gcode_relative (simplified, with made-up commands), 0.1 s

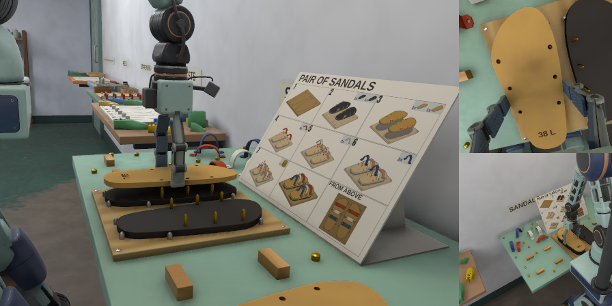R 345 -52 56, 0 0 -100, -1 -100 0, 103. Base. Camera 122 -788 283, 42 88 -23, 91 -42 5

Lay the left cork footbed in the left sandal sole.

G91 G1 X0.1 Y0.1 Z-1.4 A0.0 B0.0 C0.0 S102.6
